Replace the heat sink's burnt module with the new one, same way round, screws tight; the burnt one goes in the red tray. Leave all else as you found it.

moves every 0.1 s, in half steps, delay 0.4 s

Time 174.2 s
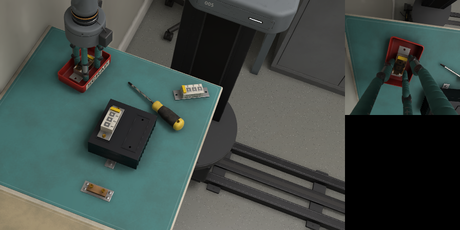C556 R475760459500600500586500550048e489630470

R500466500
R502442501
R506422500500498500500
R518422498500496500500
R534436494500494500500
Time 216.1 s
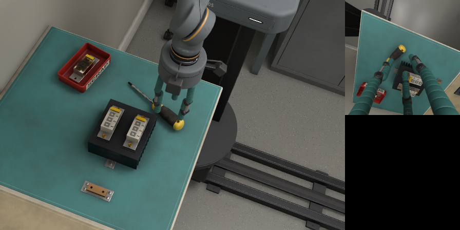C556 R533739418500600500580500440054e531628464

R513508499501414498500
R513510501500414500500
R512510503500414500500
R510512502500414500500
R509514499501414498500
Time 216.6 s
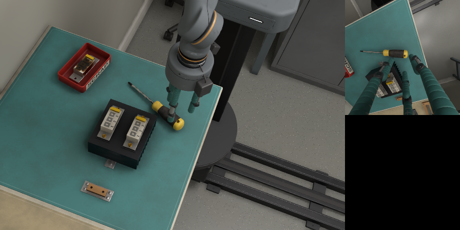C556 R537741418500600500598500519054e533628462

R506514500501414498500e503510493
R504514500500414500500
R502514501500420500500
R500510500500450500500
R498504499500482500500
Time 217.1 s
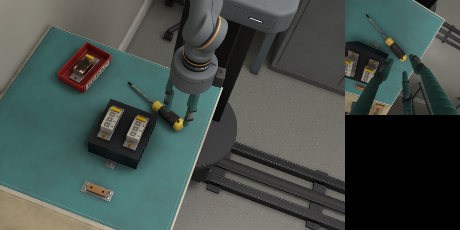C556 R539745418500600500553500585054e534629459

hold
R502498501
R502502501500502500500
R497522501500506500500
R493542506500512500500
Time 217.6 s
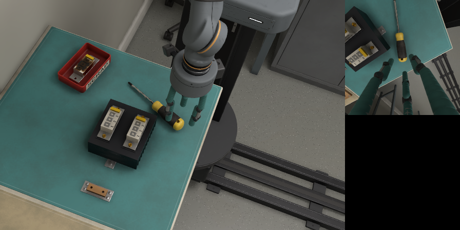C556 R539747419500600500516500599054e535630458

R496552505500512500500
R499550502500508500500
R500542500500504500500
R500532500
R500518500
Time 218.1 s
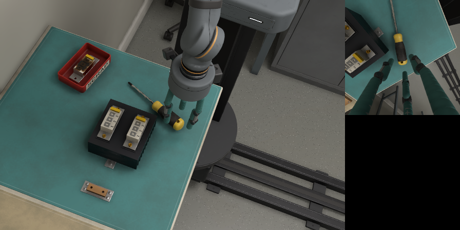C556 R539754419500600500522500597054e535634455

hold
hold
R500500500500500500485
hold
hold
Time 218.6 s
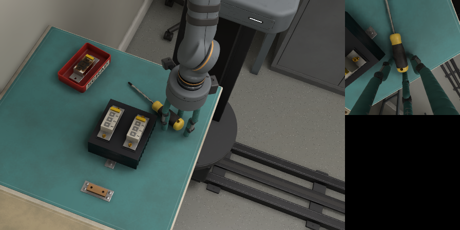C556 R539762419500600500524500597054e535639451

hold
hold
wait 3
R500500500500500500497
hold
R500498500
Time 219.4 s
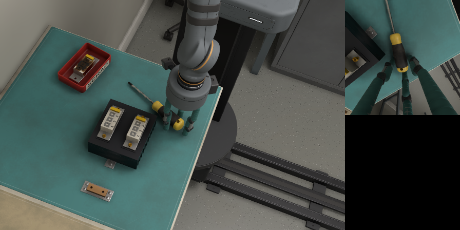C556 R539762419500600500524500597040e535639451

R497484501
R497468503
R496452505
R493440508
R485434516
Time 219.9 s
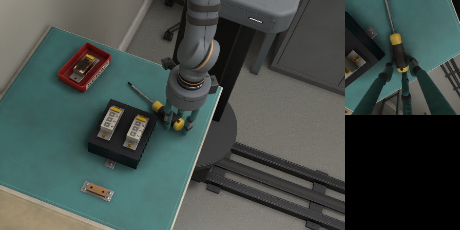C556 R539761419500600500524500597040e535638452

R476434523
R469428531e482460564
R462424537
R458428542
R455438543500500500500
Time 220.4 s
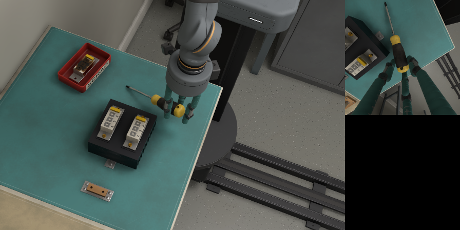C556 R536746422500600500524500597040e532626462

R456446541493502491500
R461452539484500481500
R470458533479500477500
R479464520480500479500
R491478507487500489500
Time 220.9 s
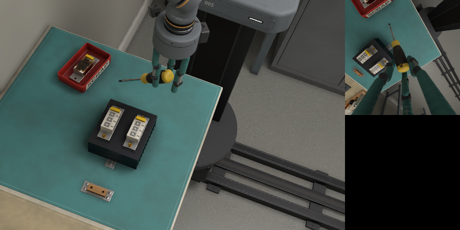C556 R525727433501600498524502597040e526616483

R497494501497500497500
hold
hold
R507516492511500511500
R517530485521500519500
